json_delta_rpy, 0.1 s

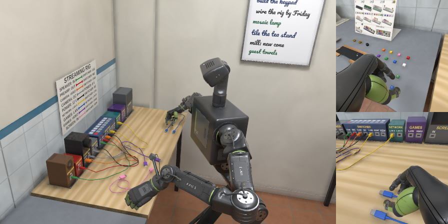R 46 -657 856, 34 52 -78, 83 -56 -1, 13, tips 15 28 124, 15 67 125, 6 44 74, -10 40 66, -21 39 60. L 472 215 982, 16 -46 -87, -95 -31 -1, 10, tips 15 -29 124, 15 -65 126, 6 -43 74, -10 -40 66, -21 -39 59. Base. Camera 630 1159 1826, -27 -87 -42, -96 28 4

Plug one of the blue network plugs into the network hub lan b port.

{"right": {"position": {"x": 5.0, "y": -1.0, "z": -7.4}, "grip": 0.15, "thumb": {"thumb_x": 0.5, "thumb_y": -1.2, "thumb_z": -0.3}, "index": {"index_x": 0.2, "index_y": 1.3, "index_z": 0.0}}, "left": {"grip": 0.10}}
